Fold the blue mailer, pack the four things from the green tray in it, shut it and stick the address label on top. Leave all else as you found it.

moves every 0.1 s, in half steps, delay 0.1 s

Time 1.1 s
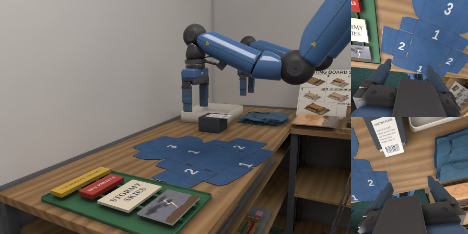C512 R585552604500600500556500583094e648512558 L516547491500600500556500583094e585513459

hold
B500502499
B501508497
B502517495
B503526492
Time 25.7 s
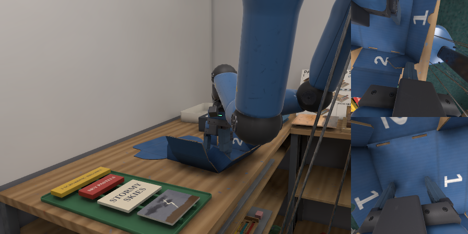C512 R535598511489599487423500564080e601535467 L534578476500600500576500435000e540536399

L453520541
L461524534
L472522524
L494508506
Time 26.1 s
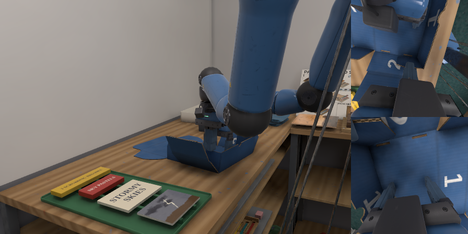C512 R535598511489599487423500564080e601535467 L526581483500600500576500435000e537534406

L515492489
L528466478
L526448478
L489456510501500504500
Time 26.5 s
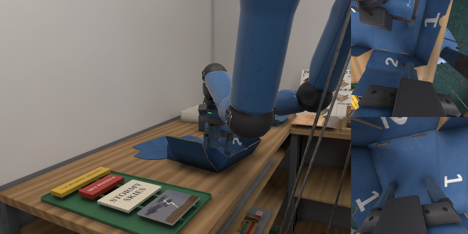C512 R535598511489599487423500564080e601535467 L531576480500600501576501436000e538535403

L445476548504500507500
L417492573504500507500
L409504580506500506500
L407508580507500508500
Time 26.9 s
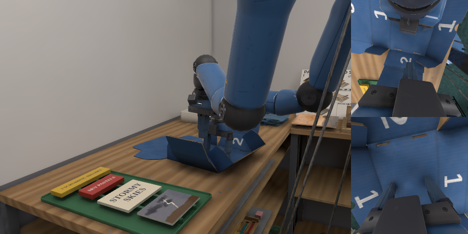C512 R535598511489599487423500564080e601535467 L516571492495600505576507436000e534531413

L407506580508500510500
L405506581508500510500
L406510578508500510500
L415522573508500510500
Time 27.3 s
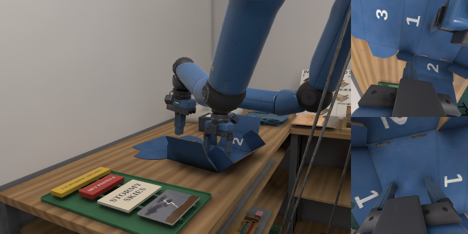C512 R535598511489599487423500564080e601535467 L496572509488599510576516436000e526522427

L428538562507500508500
L458558538
L487570513
L509550495
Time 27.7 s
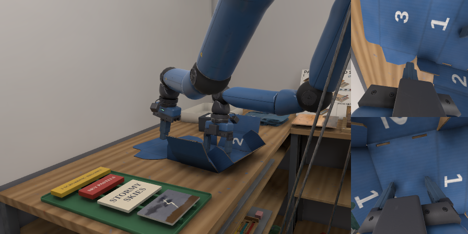C512 R535598511489599487423500564080e601535467 L486582517484598513575520437000e521515434

L523518486
L529492480499500498500
L534476476496500495500
L540478469494500494500
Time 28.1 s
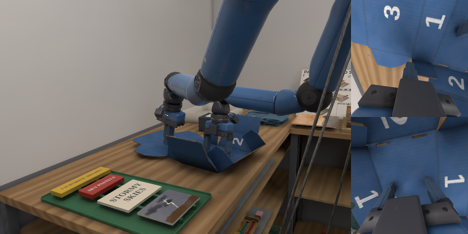C512 R535598511489599487423500564080e601535467 L492581512485598513575520437000e525520429

L543484466494500494500
L547492465494502494500
L547500465494502494500
L548508467494500494500
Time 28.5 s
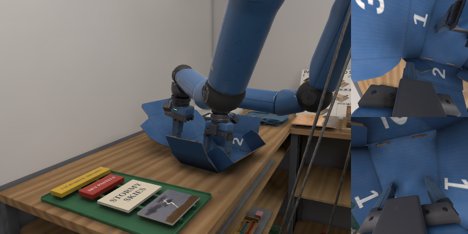C512 R535598511489599487423500564080e601535467 L500577506487598511575517436000e528525424

L548516469493500492500
L545522472
L540528474494500496500
L524530483
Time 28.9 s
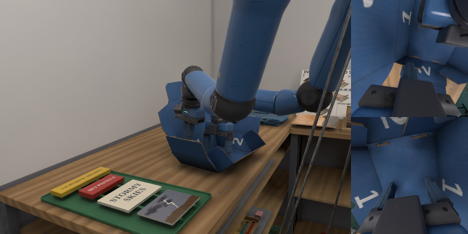C512 R535598511489599487423500564080e601535467 L509580499490599509576513436000e532529417

L509528497497500497500
L499522503
hold
hold
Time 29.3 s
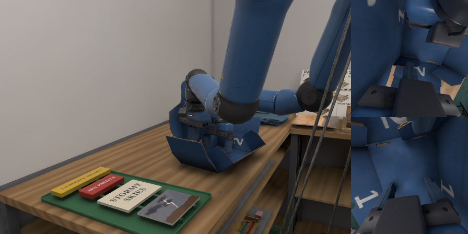C512 R535598511489599487423500564080e601535467 L512582497491599507576511436000e533530415

R502510499 L493518504
R502488499
R502448499
R499410503
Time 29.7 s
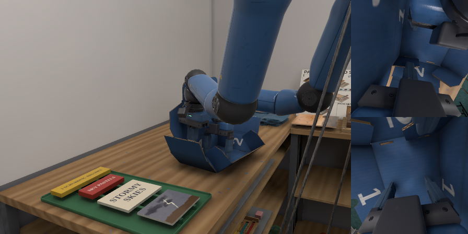C512 R536595511489599487423501564080e602536466 L512582497492599507576511436000e533530415

R510396505502500499500
R527400512503500497500
R560434526507500496500
R589470537513500495500
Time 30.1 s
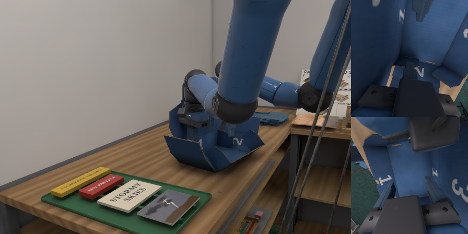C512 R540574513490599489423499564080e602535466 L512582497491599507576511436000e533530416

R607494542515502493500
R608508544513500489500
R594526540509500489500
R569540534504500488500
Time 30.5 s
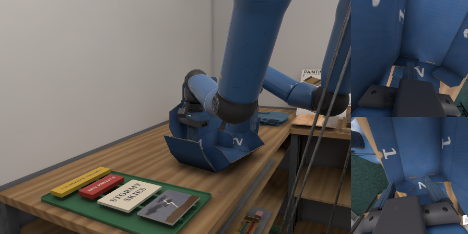C512 R563573521495600499423497564080e611538462 L512582497491599507576511436000e533530415

R525534530501500491500
R484518529
R464506531
R457502529
